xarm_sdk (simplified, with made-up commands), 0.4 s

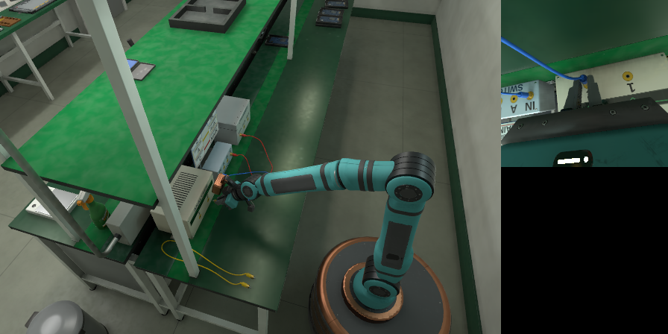R 696 -348 52, 66 -30 -70, 41 91 0, 12. Camera 628 471 1177, -6 -66 -75, -99 12 -3
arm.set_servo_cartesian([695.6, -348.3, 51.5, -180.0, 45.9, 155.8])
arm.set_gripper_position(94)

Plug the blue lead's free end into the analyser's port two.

arm.set_servo_cartesian([715.0, -354.9, 50.0, -180.0, 46.1, 155.8])
arm.set_gripper_position(1)
